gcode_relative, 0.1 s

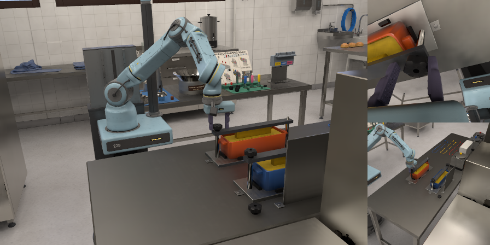R 528 267 136, 0 0 -100, -14 -99 0, 47. Base. Camera 1532 -162 533, -90 29 -33, 32 95 -4

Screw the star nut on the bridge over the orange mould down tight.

G91 G1 X4.2 Y-1.2 Z0.0 A0.1 B0.3 C11.7 S47.4
